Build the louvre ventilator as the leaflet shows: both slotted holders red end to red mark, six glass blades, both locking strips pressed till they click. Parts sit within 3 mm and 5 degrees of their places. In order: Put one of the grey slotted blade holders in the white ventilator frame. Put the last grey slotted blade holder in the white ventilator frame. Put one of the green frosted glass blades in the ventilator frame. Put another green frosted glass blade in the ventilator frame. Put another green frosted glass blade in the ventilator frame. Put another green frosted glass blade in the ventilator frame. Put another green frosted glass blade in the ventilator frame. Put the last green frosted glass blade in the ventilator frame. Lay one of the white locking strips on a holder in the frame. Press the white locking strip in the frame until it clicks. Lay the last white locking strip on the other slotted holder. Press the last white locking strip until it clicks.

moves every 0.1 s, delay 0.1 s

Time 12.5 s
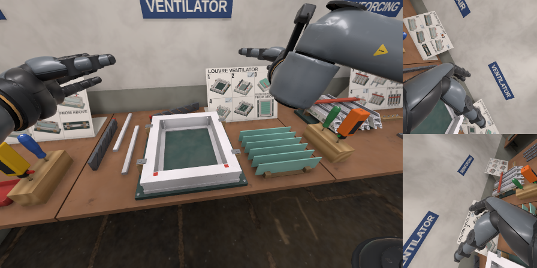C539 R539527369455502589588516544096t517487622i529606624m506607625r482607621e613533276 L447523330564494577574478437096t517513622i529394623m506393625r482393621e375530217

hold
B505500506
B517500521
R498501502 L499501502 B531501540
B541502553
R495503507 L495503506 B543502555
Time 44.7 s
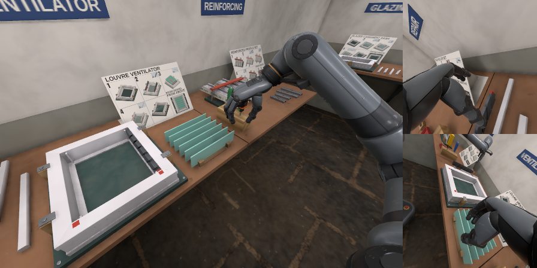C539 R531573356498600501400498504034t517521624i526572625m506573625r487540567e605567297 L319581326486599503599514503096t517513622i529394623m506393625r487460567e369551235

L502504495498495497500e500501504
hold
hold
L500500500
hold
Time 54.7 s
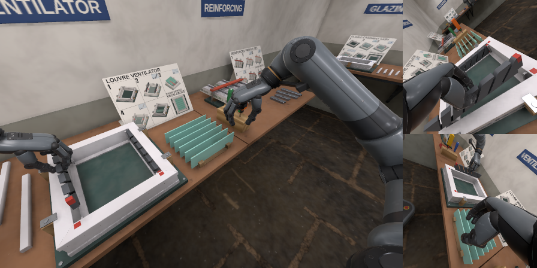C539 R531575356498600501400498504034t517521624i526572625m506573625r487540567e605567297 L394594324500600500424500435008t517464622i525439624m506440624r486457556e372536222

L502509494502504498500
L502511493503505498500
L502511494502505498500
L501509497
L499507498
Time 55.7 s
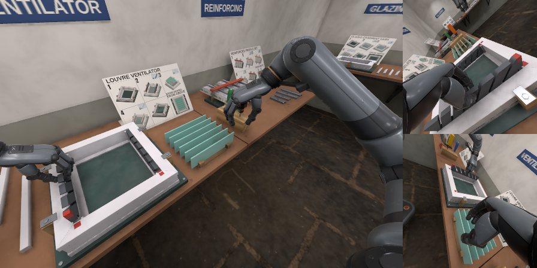C539 R531575356498600501400498504034t517521624i526572625m506573625r487540567e605567297 L394601321504600503420505441008t517464622i525439624m506440624r486457556e372535221

L498505502
L498506502
L500507501
L500508500
L500509499
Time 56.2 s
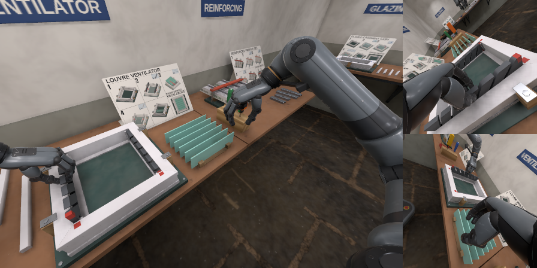C539 R531575356498600501400498504034t517521624i526572625m506573625r487540567e605567297 L394604322504600503420505441008t517464622i525439624m506440624r486457556e372537222

L500509499
L500507499
L500504499
hold
hold
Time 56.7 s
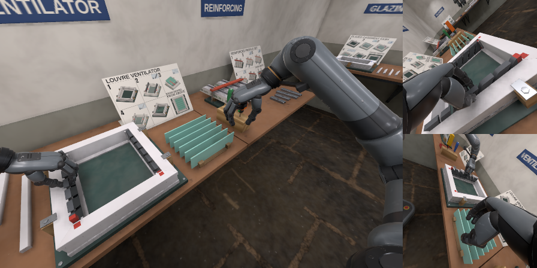C539 R531575356498600501400498504034t517521624i526572625m506573625r487540567e605567297 L394608321504600503420505441008t517464622i525439624m506440624r486457556e371537222

L500499500
Lt500496498i500501500m500501500
Lt496521501i500501500
Lt495527503i500501500
Lt495531501m500501499
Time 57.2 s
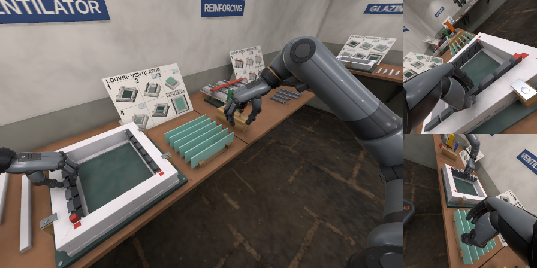C539 R531575356498600501400498504034t517521624i526572625m506573625r487540567e605567297 L394608322504600503420505441024t514479624i525438624m506439625r486457556e371538222

Lt496528498
Lt496524496
Lt497519496
Lt498516495
Lt498514495
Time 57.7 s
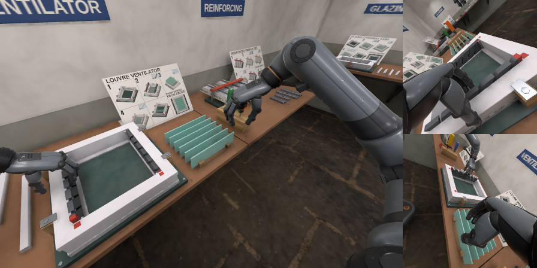C539 R531575356498600501400498504034t517521624i526572625m506573625r487540567e605567297 L394608321504600503420505441059t509514620i525438624m506439624r486457556e371538222

Lt499510496
Lm500501500
Lt499507497
hold
L500501499
L500504499
L500507499
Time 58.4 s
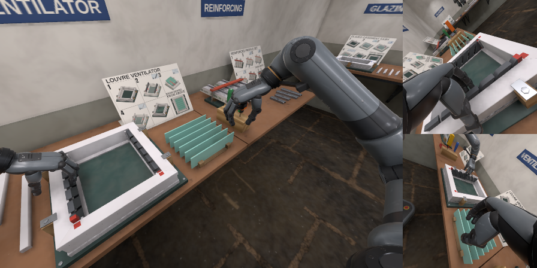C539 R531575356498600501400498504034t517521624i526572625m506573625r487540567e605567297 L394608321504600503420505441067t508522617i525438624m506439624r486457556e371538222

L499510499
L499512499
L500512500i500501499
L500511500
L502506502
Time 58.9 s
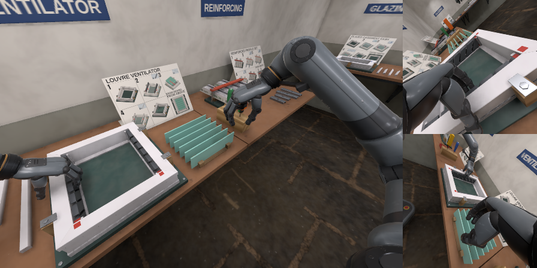C539 R531575356498600501400498504034t517521624i526572625m506573625r487540567e605567297 L394615322504600503420505441068t508523616i525438624m506439624r486457556e371540224

L505501504i500501500
L506488504
L505474504t500504498
L504469503t500505497
L503472502
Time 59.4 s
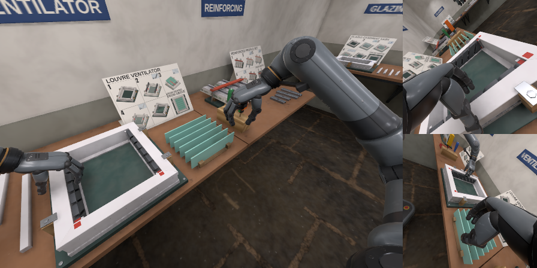C539 R531575356498600501400498504034t517521624i526572625m506573625r487540567e605567297 L397607323504600503420505441068t508524616i525439624m506440624r486457556e371539224

L501483501
hold
Lt500501499
hold
R500500500 L500499500t509482510i501485501m500485501r500503511
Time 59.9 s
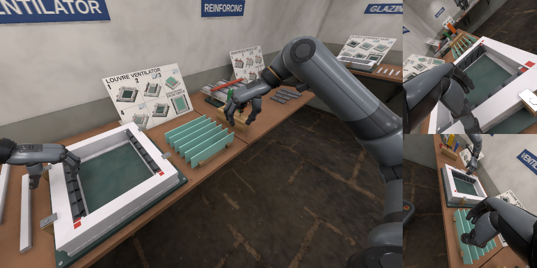C539 R531575356498600501400498504034t517521624i526572625m506573625r487540567e605567297 L397602324504600503420505441073t508529613i525439624m506440624r486457556e371538223

R496502504500502500500 L499495500t509476511m500484501
R491505509500504500500 L497491501500499500500t508476508m500487500
R485509516500507500500 L493484501501498500500t503486503
R478513523500510500500 L488476501501496499500t501489501
R472516529500512500500 L482470501501494498500t500487500
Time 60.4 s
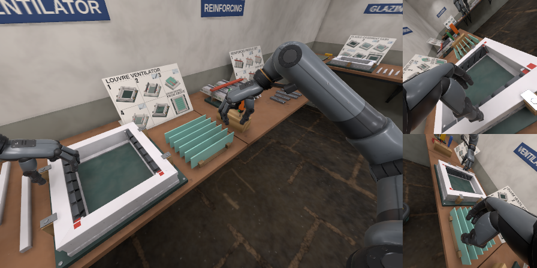C539 R525579363499600501401499514034t517521624i526572625m506573625r487540567e601569302 L394595324504600504422506438060t517501624i526424625m506424625r487460567e372535222

R468518534500514500500 L476466501501493498500t500488500
R467519536500515500500 L474464500502492498500t500489500
R466520536500516500500 L473463500502492498500t500499500
R467519535501516500500 L472463500502492498500t500493499i500504499m500504499r500500499
R467519535501516500500 L472463500502491498500t500498500i500499500m500499500
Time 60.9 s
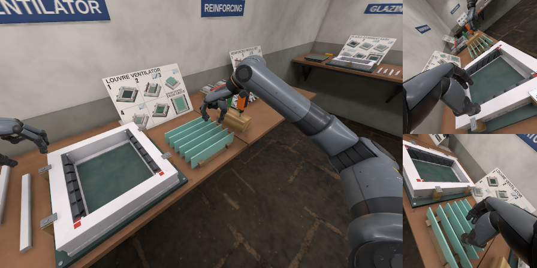C539 R507589382500600500409500541034t517521624i526572625m506573625r487540567e586572313 L380576325507599508432511428047t517488624i526425625m506425624r487460567e374532219

R466520535501516500500 L473463501502491498500t500495500i500499500m500499500
R466520535501515500500 L474465501502492498500t500494500i500501500m500501500
R466518536501515500500 L476470500502493498500t501487498i500506499m500506499r500500497
R467517535501515500500 L480474500502494499500t500498500i500501500m500501500r500500501
R470516532501514500500 L486482500501495499500t500503500i500497500m500497500r500500501
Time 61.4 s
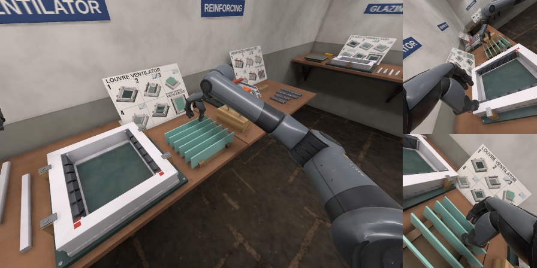C539 R491599400500600499422501563035t517521624i526572625m506573625r487540567e569573320 L367559326509599513443516419033t517478623i526428624m506428624r487460565e374531219

R475515527501512500500 L492489500m500496501
R482513520501509501500 L497494500500499500500
R488512513501506501500
R495510507
R499506502501501500500
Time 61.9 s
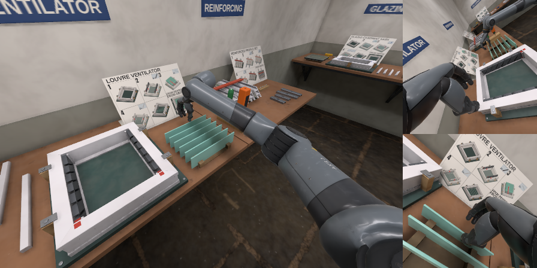C539 R481606411500600499434501575035t517521624i526572625m506573625r487540567e551572324 L364555326509599513446516417042t517483623i526424624m506424625r487460567e374532220

R500504500
hold
R500500500
hold
hold
R502505498500501500500t500506500i500495500m500494500
